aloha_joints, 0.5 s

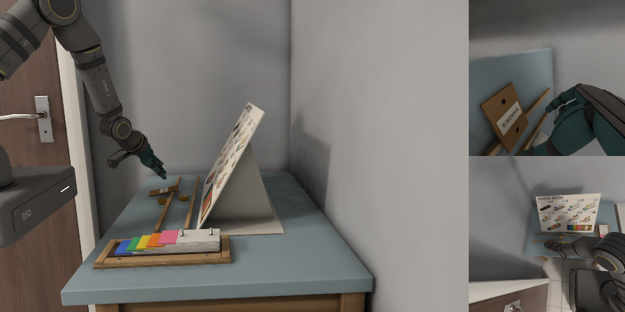R joints -38 36 15 123 0 -28 -66, 350 377 843, 63 7 -78, -14 99 -3, 42, tips 13 2 105, 13 75 105, 5 37 62. Torso joints 558. Base. Camera 533 -649 1101, 3 98 -20, 100 -4 -3
[-0.660, 0.627, 0.268, 2.147, 0.005, -0.489, -1.159, 0.52, 0.013, 0.002, 0.105, 0.013, 0.075, 0.105, 0.005, 0.037, 0.062, 0.558, 0.000, 0.000, 0.000]

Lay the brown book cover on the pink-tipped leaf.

[-0.663, 0.626, 0.268, 2.145, 0.008, -0.488, -1.159, 0.54, 0.013, 0.001, 0.104, 0.013, 0.078, 0.105, 0.005, 0.037, 0.063, 0.558, 0.000, 0.000, 0.000]
